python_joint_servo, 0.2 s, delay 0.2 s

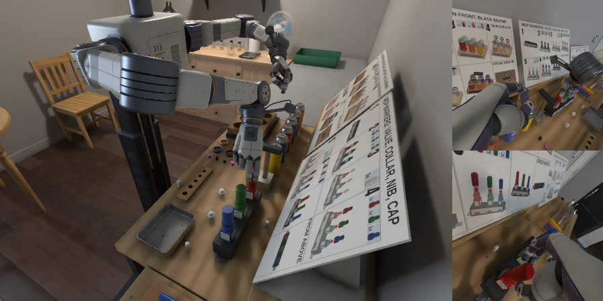R joints 98 25 -113 103 74 -102 150, 521 -157 152, 0 0 -100, 31 -95 0, 36, tips 15 21 124, 24 72 126, 6 72 125, -10 40 66, -21 39 60. L joints 91 76 -95 121 121 -33 23, 456 154 284, -26 -72 -64, -94 34 0, 0, tips 33 -78 95, 28 -110 121, 5 -40 64, -9 -38 59, -22 -37 55. Torso joints 779. Base. Camera 684 -635 601, -37 71 -60, 89 46 -1
right.servo_j([1.712, 0.428, -1.965, 1.796, 1.299, -1.779, 2.613])
right.gripper.move(0.036)
right.move_thumb(0.015, 0.021, 0.124)
right.move_index(0.024, 0.072, 0.126)
right.move_middle(0.006, 0.072, 0.125)
right.move_ring(-0.010, 0.040, 0.066)
right.move_little(-0.021, 0.039, 0.060)
left.servo_j([1.581, 1.328, -1.656, 2.111, 2.117, -0.580, 0.408])
left.gripper.move(0.000)
left.move_thumb(0.033, -0.078, 0.095)
left.move_index(0.028, -0.110, 0.121)
left.move_middle(0.005, -0.040, 0.064)
left.move_ring(-0.009, -0.038, 0.059)
left.move_little(-0.022, -0.037, 0.055)
torso.move(0.779)
base.move(0.000, 0.000, 0.000)

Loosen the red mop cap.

right.servo_j([1.702, 0.428, -1.969, 1.794, 1.289, -1.773, 2.616])
right.gripper.move(0.026)
right.move_thumb(0.015, 0.026, 0.124)
right.move_index(0.024, 0.066, 0.125)
right.move_middle(0.006, 0.068, 0.125)
right.move_ring(-0.010, 0.041, 0.066)
right.move_little(-0.021, 0.039, 0.059)
left.servo_j([1.581, 1.328, -1.656, 2.110, 2.118, -0.580, 0.407])
left.move_index(0.028, -0.111, 0.121)
left.move_middle(0.005, -0.041, 0.064)
left.move_ring(-0.010, -0.038, 0.058)
left.move_little(-0.022, -0.037, 0.054)
